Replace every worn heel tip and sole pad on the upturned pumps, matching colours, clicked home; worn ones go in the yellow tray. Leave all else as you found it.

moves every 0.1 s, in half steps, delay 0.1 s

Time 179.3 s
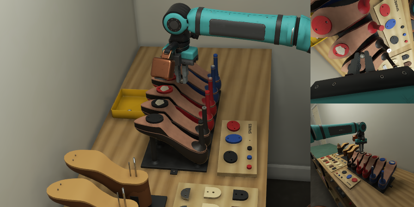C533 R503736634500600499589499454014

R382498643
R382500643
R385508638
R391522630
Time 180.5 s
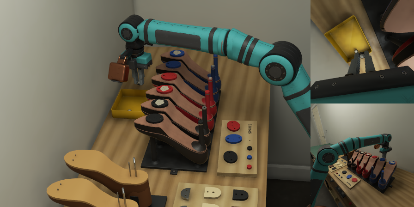C533 R463770682501600500589499454014

R481632522
R491602511
R499566502
hold
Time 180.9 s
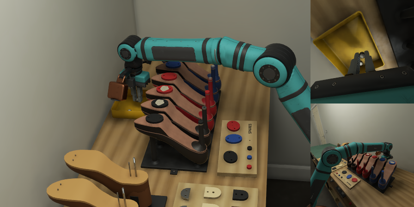C533 R460788685500600500589500454014

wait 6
R501496498
hold
hold
R501496498500500500510
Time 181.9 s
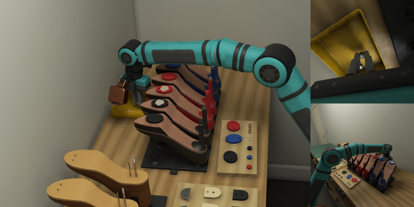C533 R460791685500600500589500454014

R501496498500500500509
hold
hold
R501480498
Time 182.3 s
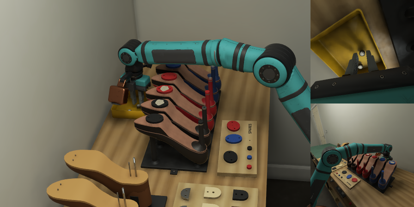C533 R460791684500600500589500454023

R505448496
R512406490
R522366482
R532340474501500502506
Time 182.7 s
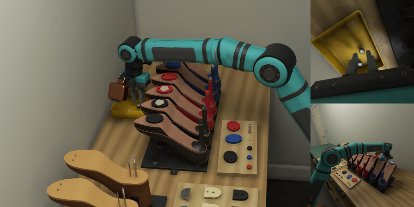C533 R461785684500600500589500454023

R537328469
R539328468
R537338469
R544360463
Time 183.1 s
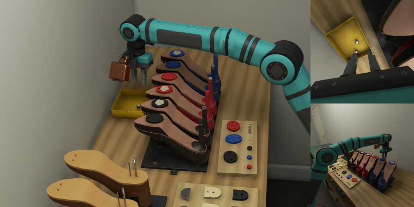C533 R466757680499600500589501454029

R561386450
R585418431
R608450412
R629474398
